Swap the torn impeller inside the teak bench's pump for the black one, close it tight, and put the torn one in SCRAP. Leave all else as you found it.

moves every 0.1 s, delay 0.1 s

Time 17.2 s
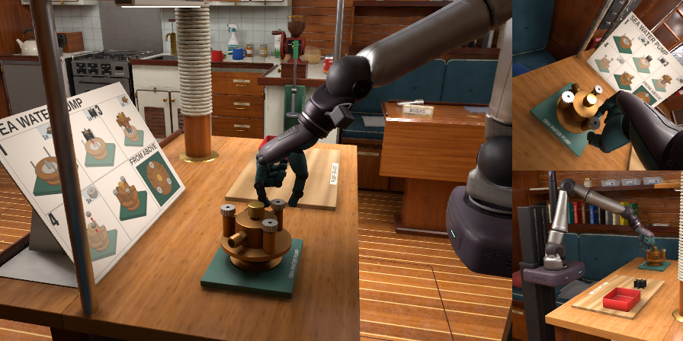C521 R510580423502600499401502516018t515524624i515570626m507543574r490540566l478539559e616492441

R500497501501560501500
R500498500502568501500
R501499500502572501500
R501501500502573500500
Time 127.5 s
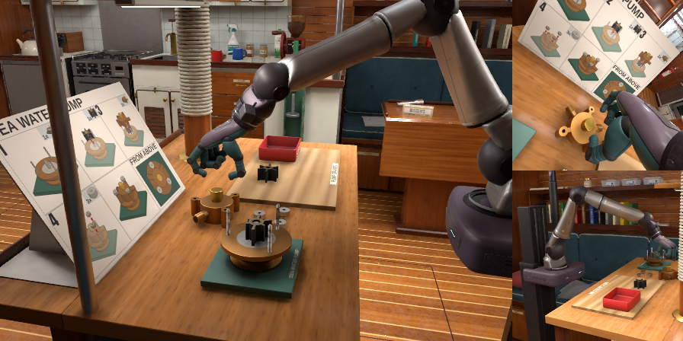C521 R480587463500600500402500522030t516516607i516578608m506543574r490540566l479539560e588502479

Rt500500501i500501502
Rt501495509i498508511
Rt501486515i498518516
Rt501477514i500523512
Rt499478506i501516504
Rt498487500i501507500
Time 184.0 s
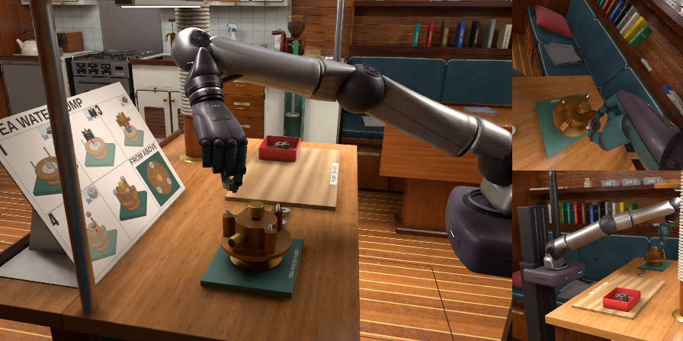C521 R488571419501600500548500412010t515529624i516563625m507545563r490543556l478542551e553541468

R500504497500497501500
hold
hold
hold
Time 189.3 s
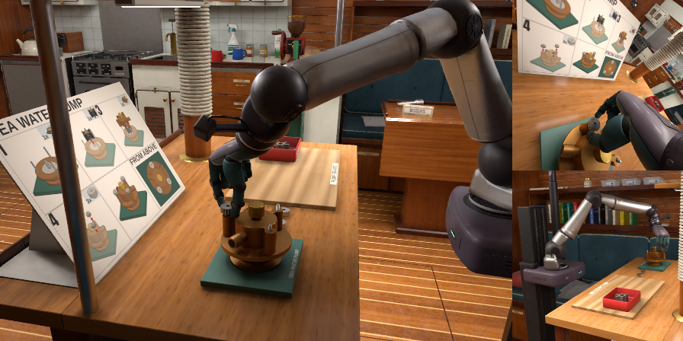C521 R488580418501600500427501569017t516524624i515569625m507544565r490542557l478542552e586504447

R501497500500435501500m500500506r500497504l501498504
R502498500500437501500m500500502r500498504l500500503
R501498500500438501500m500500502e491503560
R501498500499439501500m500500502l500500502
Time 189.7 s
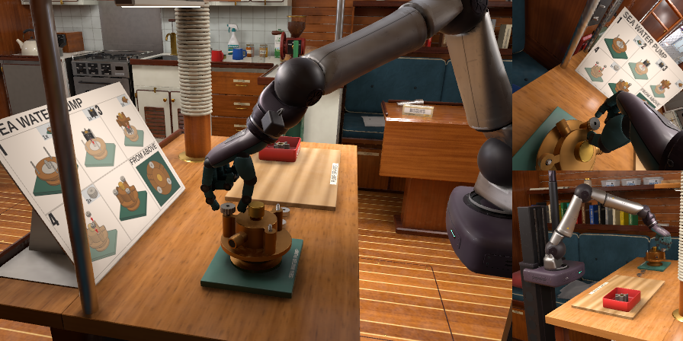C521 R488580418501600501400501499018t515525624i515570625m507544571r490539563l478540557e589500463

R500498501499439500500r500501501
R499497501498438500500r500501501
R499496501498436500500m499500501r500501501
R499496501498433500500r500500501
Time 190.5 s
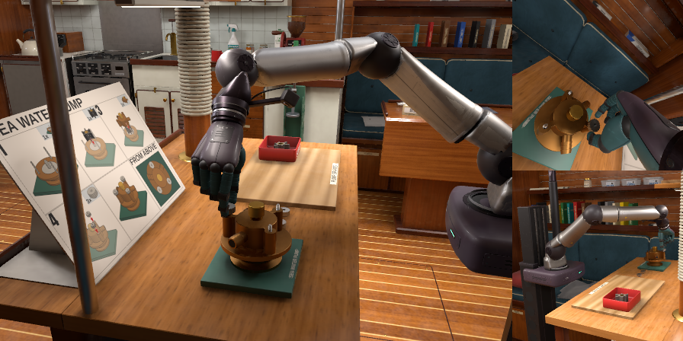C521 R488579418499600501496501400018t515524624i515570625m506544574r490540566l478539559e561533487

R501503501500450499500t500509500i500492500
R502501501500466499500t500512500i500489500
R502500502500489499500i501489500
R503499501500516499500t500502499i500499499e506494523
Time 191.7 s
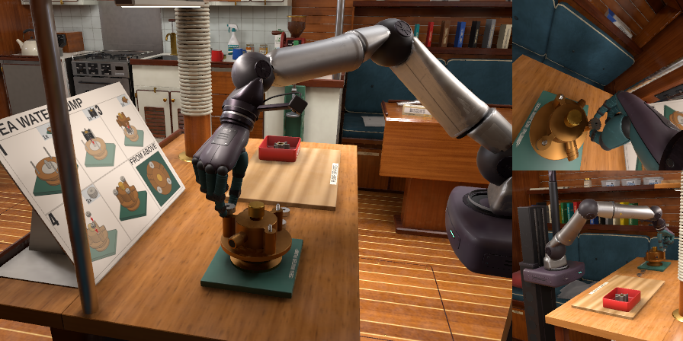C521 R488581418501600501434501425008t512531624i516564625m506544568r490540560l479540554e579510485

R502499501499562501500t506514496m500500497r500501498l500501498e537462432
R502498501500561501500
R502498501500561501500t506514496m500500497r499501498l500501498
R502498500500562501500
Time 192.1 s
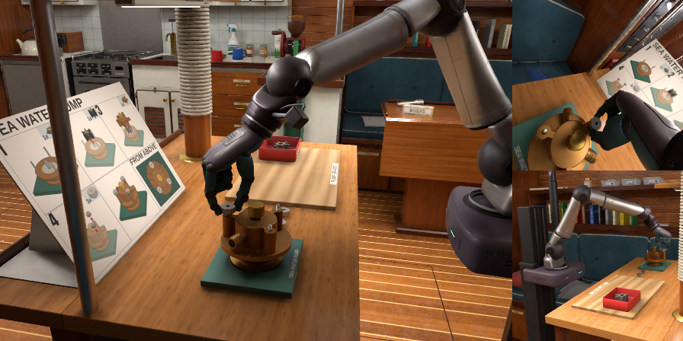C521 R488581418501600500401501488008t514531624i516564625m506544564r491541558l479541552e589500462

R501498500501565501500
R501498500501567501500m500501500r500502499
R501498500501569501500
R501498500501569501500e464541454
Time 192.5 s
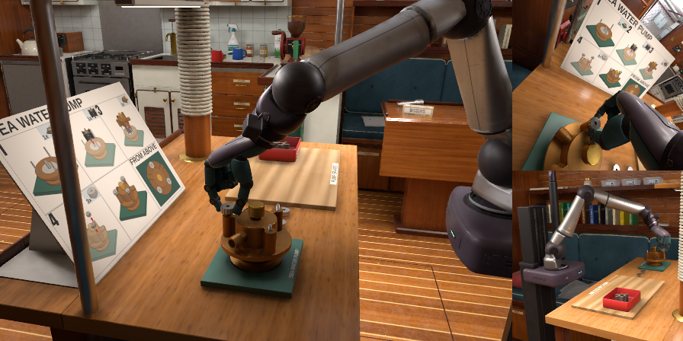C521 R488581418500600499420501559009t515531624i516564625m506545563r490542556l478542551e585505444

R501498500501569500500
R501498500501566499500t503512497i501489497
R502498500501548499500t501504499i500497499
R502498500501528499500t501499500i500502500
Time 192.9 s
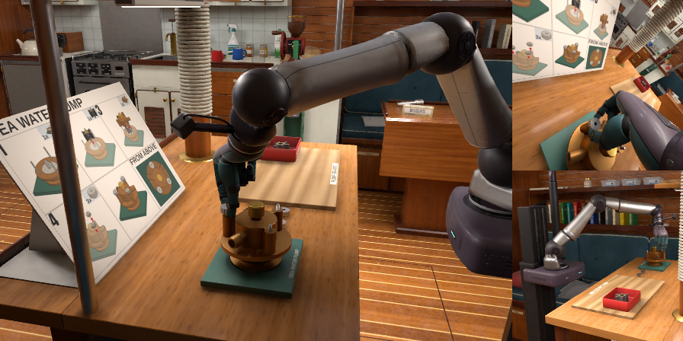C521 R488581418500600499486501599010t514529624i516563625m506545563r490543556l478542551e572522432

Rt501497500i500504500
Rt501496500i500505500
R502499500i500503500
Rt500498500m500499503r500499502l500499501
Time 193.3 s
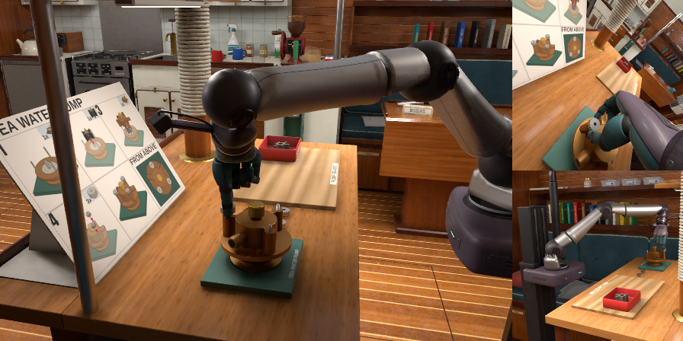C521 R488580418500600500502500600016t515526624i516568625m506545563r490543556l478542551e569525431

Rt500498500i500501500m500499506r500497503l501497503
R501499500500497501500i499501500m500498507r500498506l501498505
R501499501500479501500t500499500m500500506r500499504
R501499501500458500500m500500505l500500502
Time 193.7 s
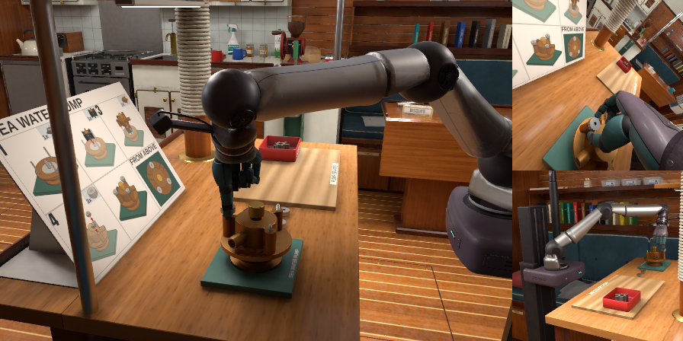C521 R488580418500600500500500600018t515524624i515570625m506543570r490540561l479539555e571523431

R502497502500441500500m500500502r500500502l500500502
R502496502500434500500m500500502e539448541
R502495501500432500500r500500502l500500502
R502495500500431501500r500500502l500500502
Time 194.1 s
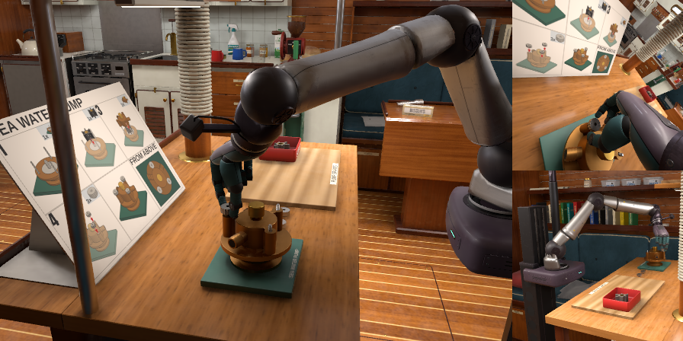C521 R488580418501600500438500579018t515524624i515570625m506543573r490540563l479539557e584506443

R502496500499433501500r500500502
R502497500499435501500r500500502
R501498501499438501500
R501499501500440501500
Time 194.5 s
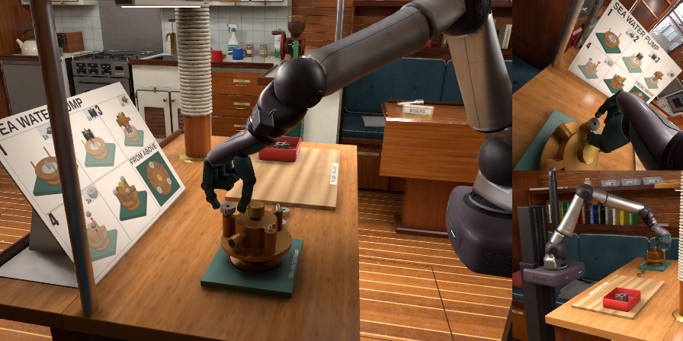C521 R488580418501600500400501502017t515524624i515570625m506543574r490540566l478539559e590499459

R500499501499441501500e478517566
R500498501499440501500
R499497501498439500500
R500496502498436500500
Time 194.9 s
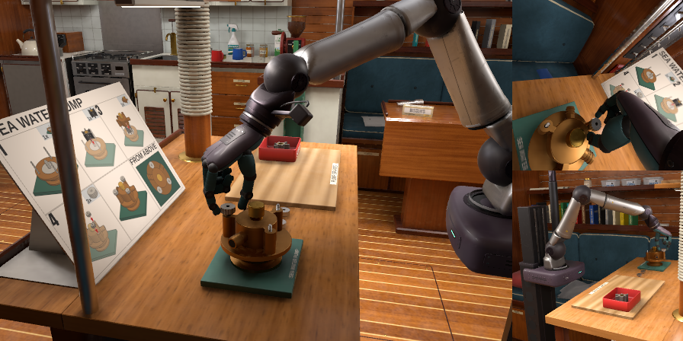C521 R488580418501600502417502444018t515524624i515570625m506543574r490540566l478539559e581507481

R500496501498433500500
R500498502498431500500
R500501502498432500500
R501503502499437499500
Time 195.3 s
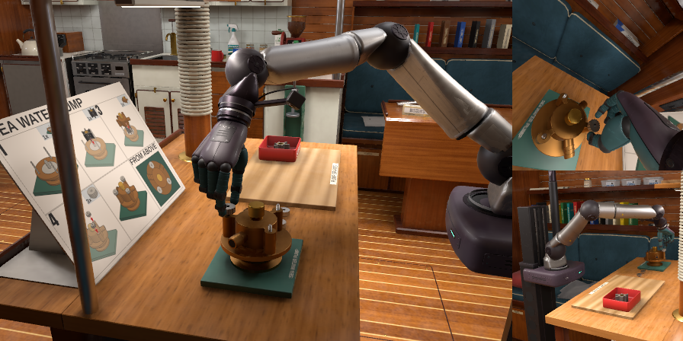C521 R488579418499600501481501402018t515524624i515570625m506543574r490540566l478539559e564528489

R501503501499442499500
R502502501500454499500t500512500i501489500
R502502501500470499500
R502501502501494499500t500506500i500494500
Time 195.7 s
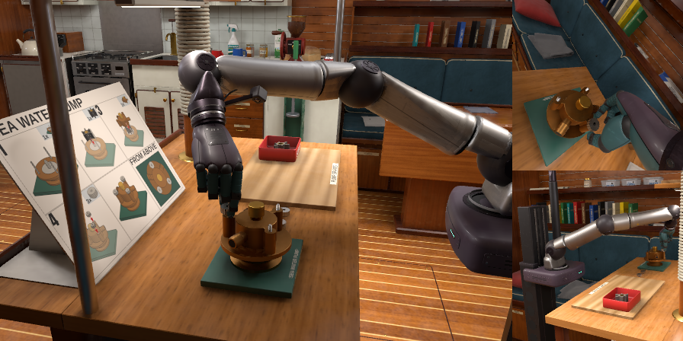C521 R487580417499600499546500411010t515529625i516564626m506543574r490540566l478539559e553542473

R502501502500520499500t500503498i500498498r500500499e508490528
R502501502500540500500t501509496i501492496m500500497r500500497l501501498
R502500502500554500500t502515495i502488495
R503499501500562500500t503513496m500500497r500500497l501501497
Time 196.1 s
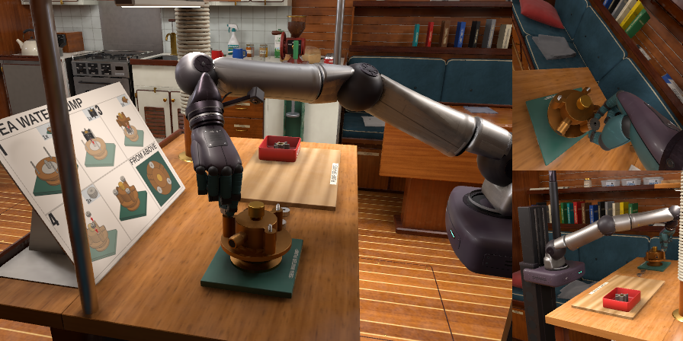C521 R487581418500600501522501402009t513529624i515564625m506544572r490540564l479540558e559535485

R503499501499567500500t504514496i502487496m500500497r500500497e549443528
R504499501499569501500m500500497r500500497l500500498
R504499501499567501500t505514496m500500497r500500497l500500498
R504500501499565501500m500500497r500500497l500500498
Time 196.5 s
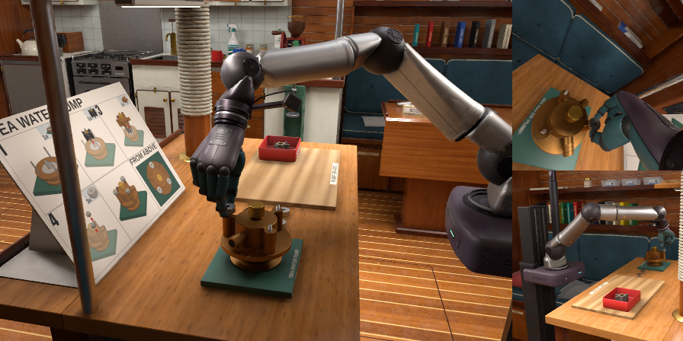C521 R487581418500600501447501415009t512530624i516564624m506544568r490540561l479540555e576514488

R503500500499563501500
R503499500499561501500t506513497m500500497r500501498l500501498
R503498500499561501500
R502498500500561501500e516492437
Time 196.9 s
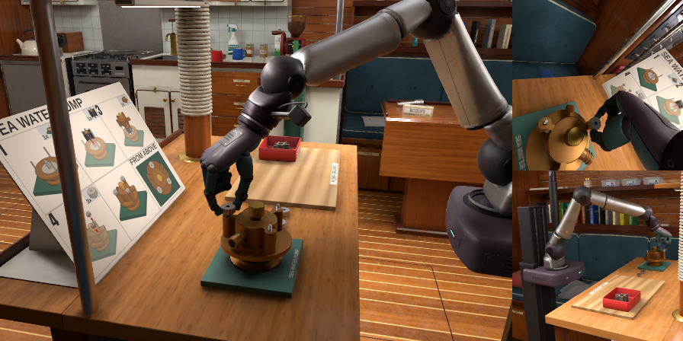C521 R488581418501600500402501482008t513531623i515565625m506544564r490541558l478541552e589500465

R502498499500563501500t506512497m500501498r499501499l500501498
R501498499501565501500
R501498499501568501500
R501498499501569501500i502486496r500501499
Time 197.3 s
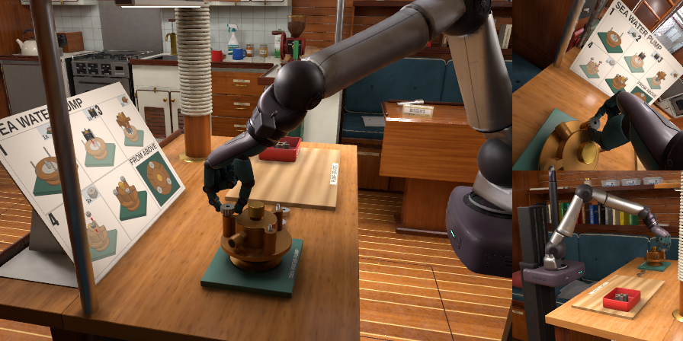C521 R488581418501600499411501546009t515531624i515564625m506545563r490542557l478542551e587503447

R501498499501569501500
R501498499501569500500
R501498498501563500500t502509498i501492498
R501498499501544500500t501503500i501498500
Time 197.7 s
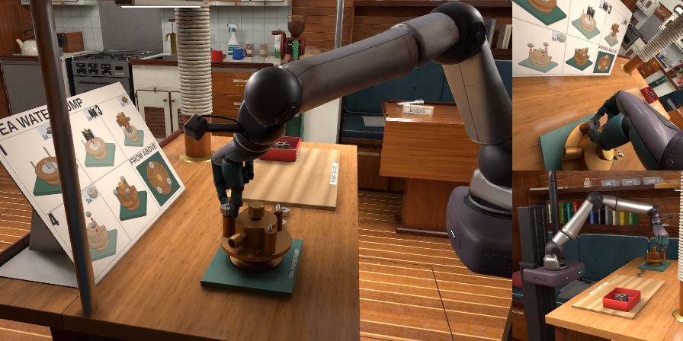C521 R488581418500600499472501596010t514530624i515563625m506545562r490543556l478542550e575518432

R501498500501517500500t501499500i500501500e484521493
R501498500500483500500t502497500i500503500
R501498501500457500500t502497500
R502497501500440500500
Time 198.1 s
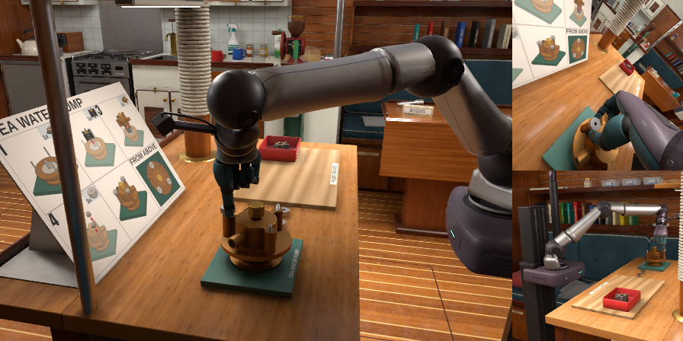C521 R488581418500600500486500599014t514527624i515567625m506545562r490543556l478542550e575517433

R503496501500434500500t500498500m500499502r500499502l500499501
R502496501500432500500t500498500i500501500m500499506r500499504l501497503
R502496500500432501500t500498500i500502500m500500507l500499504
R501496500500433501500m500500506r500499506l500499503e519477551
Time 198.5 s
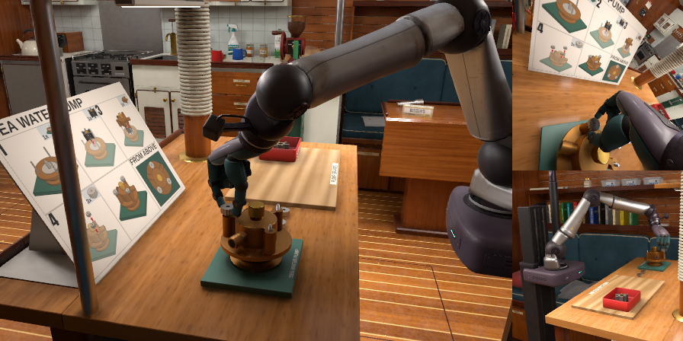C521 R488580418501600500415501553017t515525624i515568625m506544568r490541559l478540553e588502446

R502497500500435501500m500500505l501499505e509487554
R501498501499438501500m500499504r500499505
R501499501499441501500m500500502r500500502l501500504
R500498501499442501500m500500502r500500502
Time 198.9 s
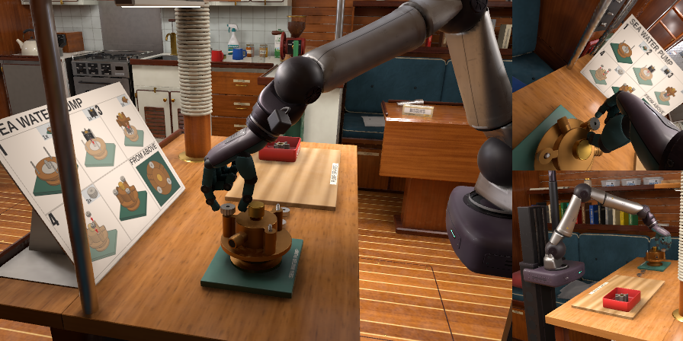C521 R488580418501600501402501481017t515524624i515570625m507543573r490540565l479539558e589500465

R500498500499440500500l500500501
R499497501498438500500e456547568
R499496501498435500500
R499497502498433500500
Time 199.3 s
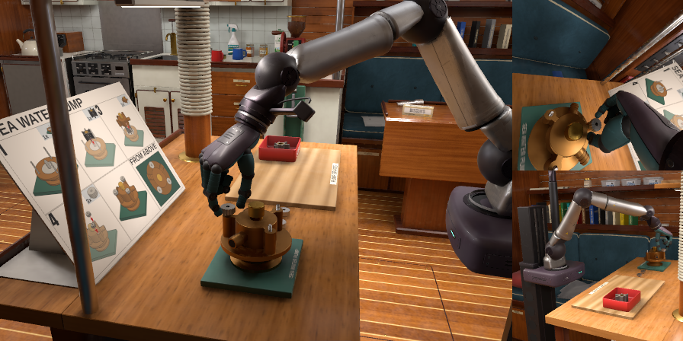C521 R488580417501600502431502427017t515524624i515570625m507543574r490540566l479539559e577512486

R500499502498432500500
R500501502498433499500
R501503502499438499500
R501503501500443499500t500503500i500499500
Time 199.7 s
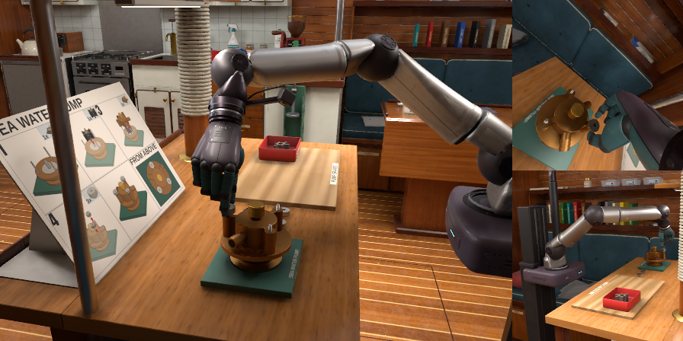C521 R487580418499600500512500401018t515524624i515570625m507543574r490540566l479539559e559533485

R502503501500457499500t500512500i500489500
R503502501500473499500
R503501502500487499500t500502500i500493500
Rt501505498i501497498m500500499r500500499
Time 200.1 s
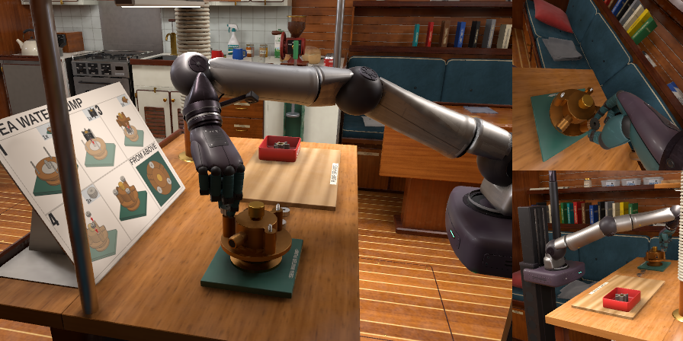C521 R488580418499600500549500413010t515529625i515564626m507543574r490540566l479539559e553542471

Rt502511496i502491496m500500497r500500497l500500498
Rt502517494i502487495l501500497
Rt502516495m500500497r500500497
R502499500500501500500i502486496m500500497r500500497l501501497
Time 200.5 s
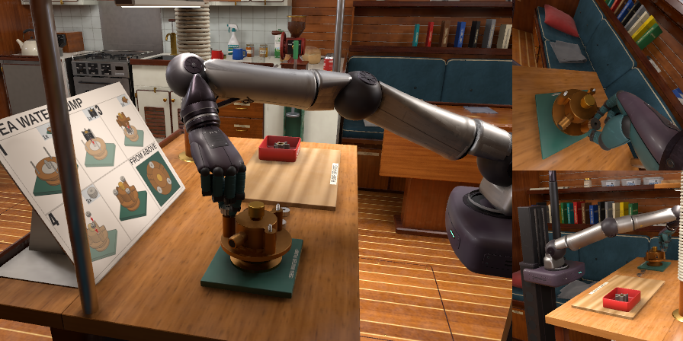C521 R488581418500600500551500414008t515530624i515563625m507543571r490540563l479539557e552543470

R502499500500513500500m500500497r500500497
R502499501500530500500m500500497r500500497l500500498
R502499502500545500500i502487496m500500497r500500497l500500498e525469558
R502499501499556500500
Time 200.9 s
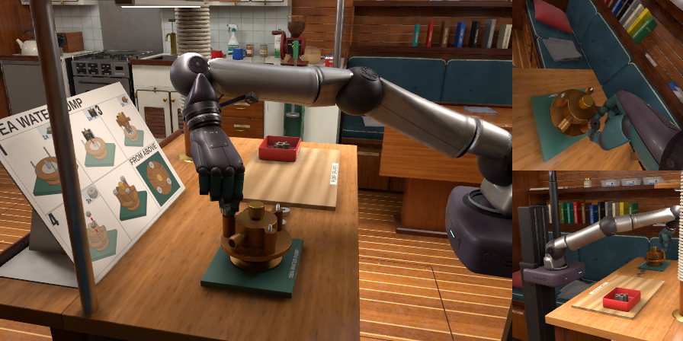C521 R488581418500600501533501405008t515530624i515563625m507543568r490540560l479540554e557537481

R502499501499563500500m500500497r500501498l500501498
R502499501499567501500
R502499501499568501500
R502500501499567501500m500501498r500501499l500501499
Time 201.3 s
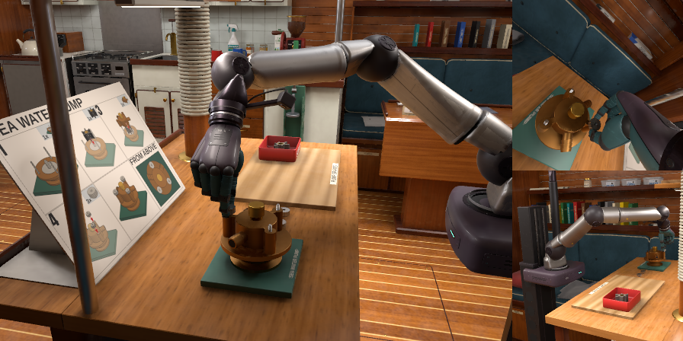C521 R488581418501600501461501408008t514530624i515563625m507543564r490541558l479541552e572518489

R502500501499565501500
R502500501500562501500
R502499501500559501500t505515496m500501500r499501499
R502499501500559501500
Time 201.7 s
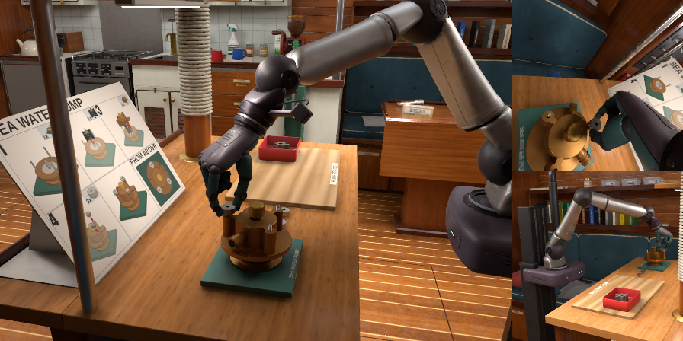C521 R488581418501600500408501460008t513531624i515564625m507544563r490542557l478541551e587501469

R502498501500560501500e514494440
R502498501501562501500
R501498501501565501500
R501498500501568501500
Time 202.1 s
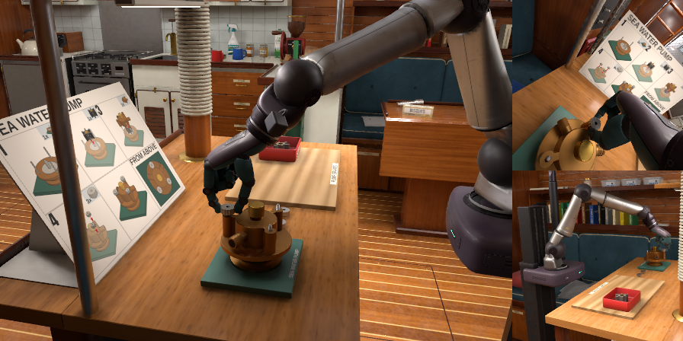C521 R488581418501600499404501529009t516531624i515564625m507545563r490542556l478541551e589501450

R501498500501569501500
R502499500502569500500
R502498500502569500500
R502499499501561500500t501509498i501492498
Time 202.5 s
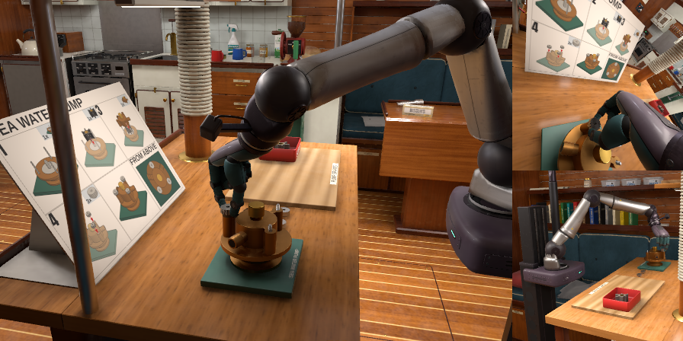C521 R488581418500600499455501589009t516530624i515563625m507545563r490542556l478541551e578514434

R502499500501542500500t500502500i500499500
R502499500500514500500t501498500i500502500
R502498501500480499500t501497500i500504500e512482509
R502498501500454500500t501496500i500505500
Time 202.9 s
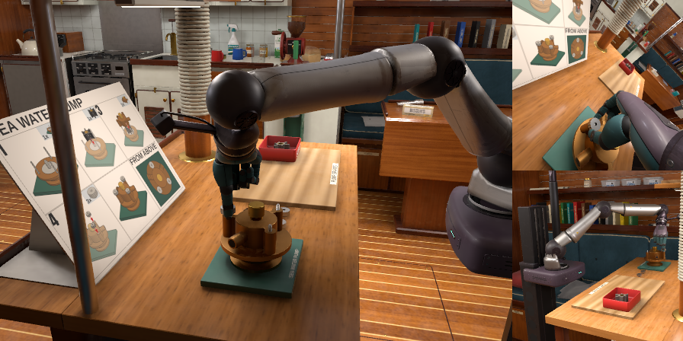C521 R488581418499600500497500600012t515528625i515565625m507545563r490542556l478541551e573521430

R502496501500439500500i500503500
R502496500500433500500
R502495500500432500500t500499500m500499502r500499502l500499501
R502496500500432501500t500499500i500501500m500499505
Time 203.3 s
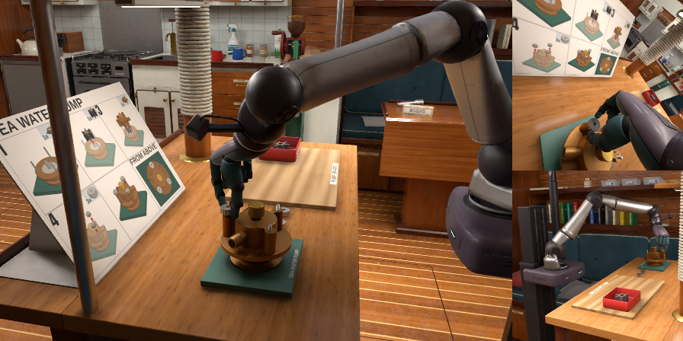C521 R488580418501600499433501575017t515525625i515569625m507545563r490542556l478541551e586505442

R502496500500435501500m499500506r500499506l501498505e518477550
R501497500500437501500m499500506r500499504l501499504e507487552
R501498500499440501500m500499505
R500499501499441501500t499498500r500500502l500500502
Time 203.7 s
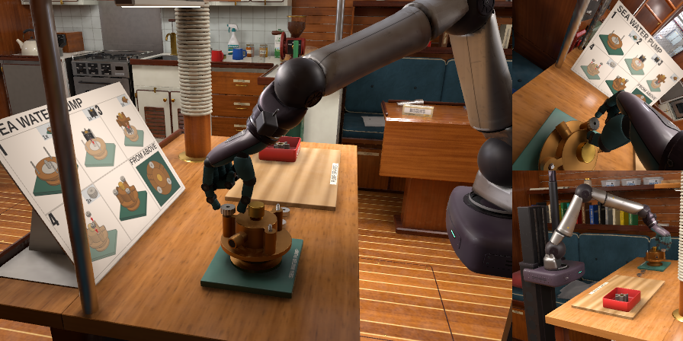C521 R488580418502600501400502507017t516525625i515570625m506544570r490541562l479539556e590499459

R500498501499442501500m500500502r500500502l500499502
R499498501499442501500m500500502r500500502l501499502
R499497501498440501500r500500502l500500502e458544567
R499496501498437500500r500500502
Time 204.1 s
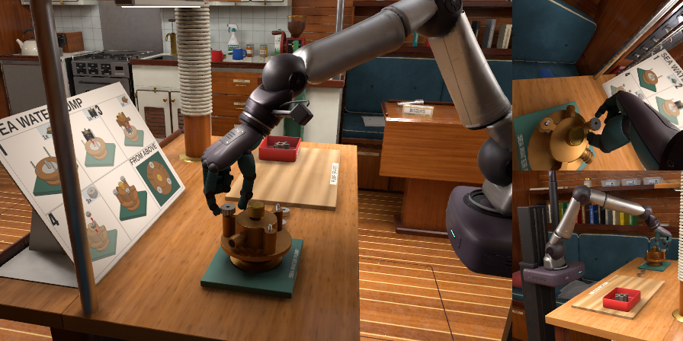C521 R488580417501600502424502435018t515523625i515570625m507543574r490540564l479539558e581507480

R499497502498434500500
R500498502498432500500l501500501
R501501501498432499500
R501502501499437499500
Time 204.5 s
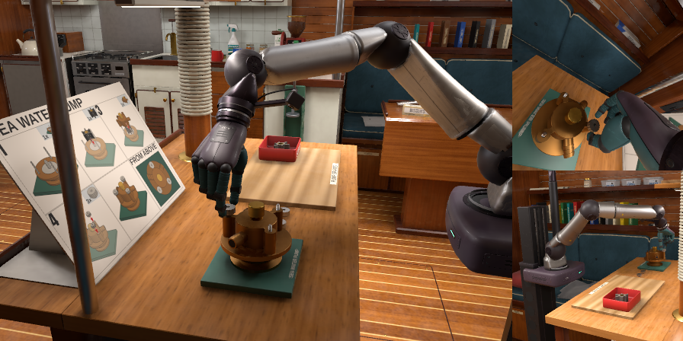C521 R488579418499600501492501400018t515523624i515570625m507543574r490540566l479539560e564528488

R501504501500442499500t500502500
R501503501500455499500t500512500i501489500
R502502501500472499500t500512500
R502501502500498499500t500505500i500494500
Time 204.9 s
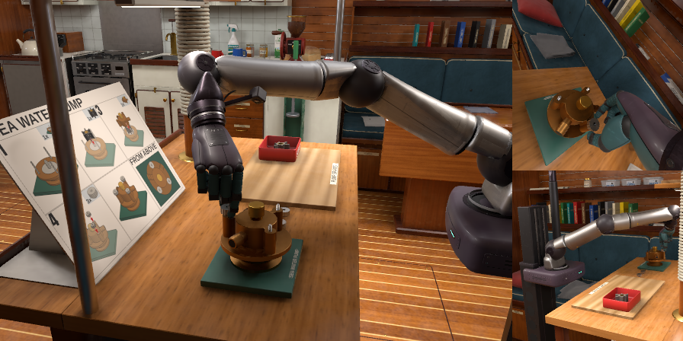C521 R487580417499600500544500410011t515528625i516565626m507543574r490540566l479539560e553541472

R503500502500523499500t501505498i500498498m500500499l500500499
R502500502500542499500t501511496i501492496m500500497r500500497l500500497
R502500502500555500500t503516494i502488495e534459554
R502499501499563500500t504514495m500500497r500500497l501500497
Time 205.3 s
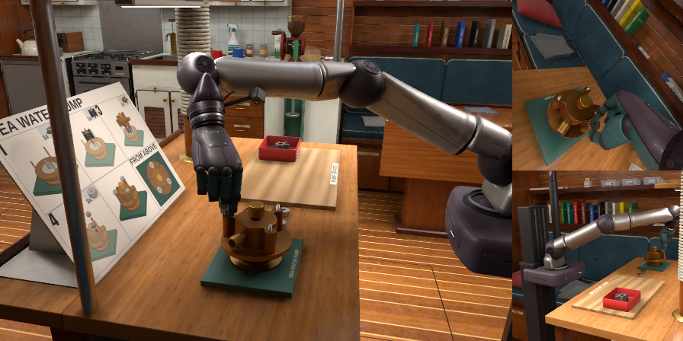C521 R487581418500600501511501401009t513530624i515564625m507543572r490540563l479539557e559533484

R503499501499567501500t505515496i502486496m500500497r500500497l501501497
R503499501499568501500m500500497
R504499501499567501500m500500497r500500497l500500498
R503500500499565500500m500500497r500501497l500500498
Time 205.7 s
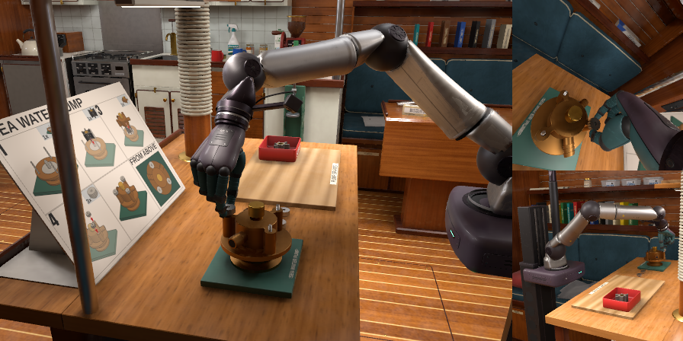C521 R487581418500600501445501417009t513530624i515564625m507543568r490540561l479540555e577512486

R503500500499562501500
R503499500499559501500m500500497r500501498l500501498
R503499500500559501500
R502498500500560501500e515494438
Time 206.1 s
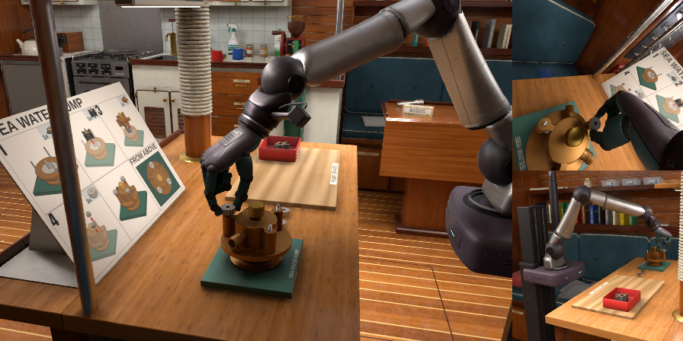C521 R488581418501600500402501483008t513531624i515565625m507544564r490541557l478540552e589499463

R502498499500562501500t505513496m500501499r500501499l500501499
R501498499501565501500
R501498499501567501500
R501498499501569501500
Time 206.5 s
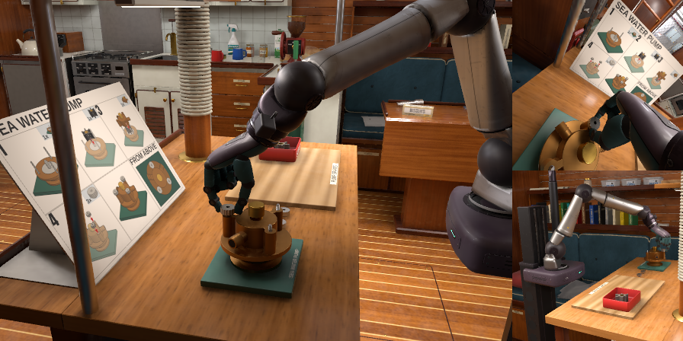C521 R488581418501600499411501546009t514531624i515564625m507544563r490542557l478541551e588502445

R501498499501569501500
R501498499501569500500
R501498498501563500500t503510498i501492498
R501498498501544500500t501503500i500498500
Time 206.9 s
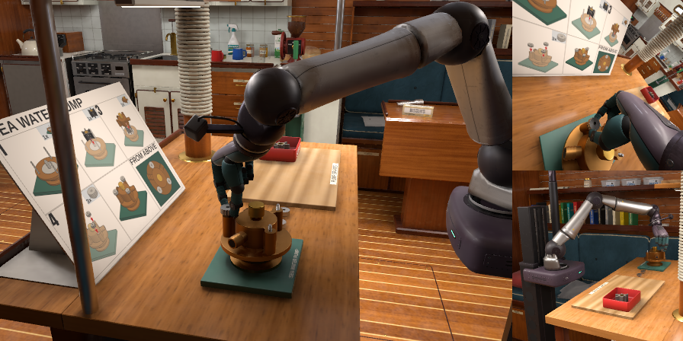C521 R488581418500600499472501596009t514529624i515563625m507544563r490542557l478541551e576518431

R501498499501524500500t501499500i500502500
Rt501497500i500503500
Rt501496500i500503500
Ri500502500
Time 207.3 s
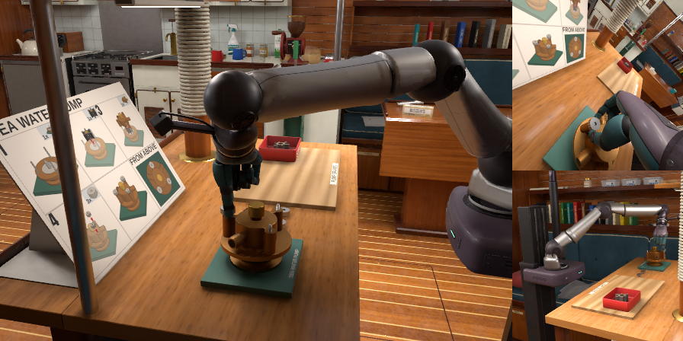C521 R488581418500600500502500600014t514526624i515567625m507544563r490542557l478541551e571525428

Rt501498500m500499504r500499502l500499502
Ri500501500m500500506r500499504l501498505
R502499501500494500500t501499500i500502500m499500506l500499504
R501499501499475500500r500499506e518472512
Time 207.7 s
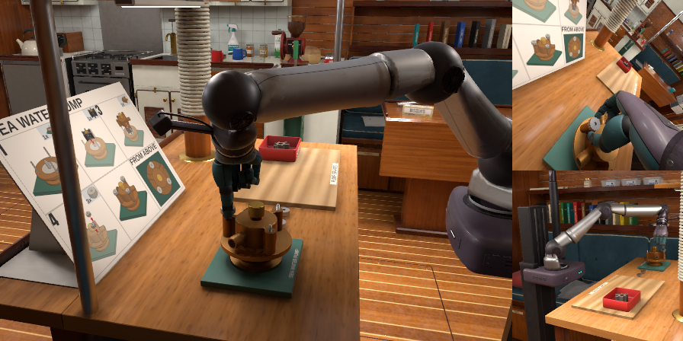C521 R488581418500600500502500600017t515525624i515569625m507544568r490541560l479540554e571525428

R501499501499454500500m500500502l500500502
R502497501500439500500m500500502r500499504
R502496501500433501500m500500502
R502495500500432501500m500500502l500500502
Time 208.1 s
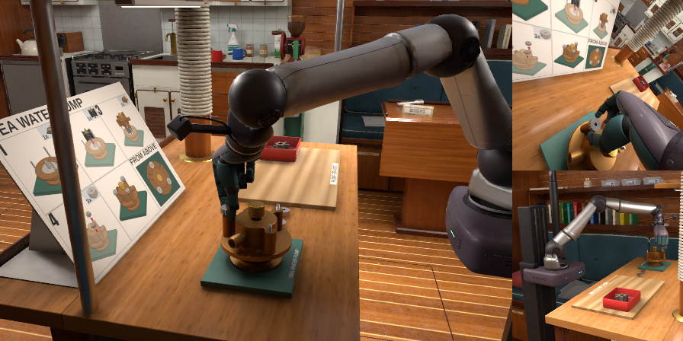C521 R488581418501600500443500582018t515524624i515570625m506544571r490540565l478540557e583509437

R502495500500432501500m500500502
R502496500500434501500m500500502r500500501
R502498500500437501500l501500501
R501499501499440500500e497495556
